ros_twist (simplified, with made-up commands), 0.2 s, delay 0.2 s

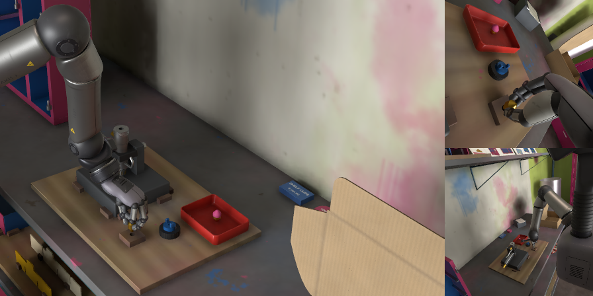R 404 -303 59, 0 0 -100, 41 -91 0, 11, tips 13 25 105, 20 49 105, 6 49 106, -8 34 51. Base. Camera -291 -1358 1003, 57 64 -51, 76 -64 4

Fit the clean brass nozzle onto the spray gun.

twist: {linear: {x: 0.065, y: 0.124, z: 0.180}, angular: {x: 0.00, y: 0.00, z: 0.00}}
gripper: {position: 0.000}
thumb: {thumb_x: 0.000, thumb_y: 0.000, thumb_z: 0.000}
index: {index_x: 0.000, index_y: 0.000, index_z: 0.000}
middle: {middle_x: -0.002, middle_y: -0.007, middle_z: -0.007}
ring: {ring_x: 0.000, ring_y: 0.005, ring_z: -0.006}
cmd_vel: {linear: {x: 0.000, y: 0.000}, angular: {z: 0.00}}
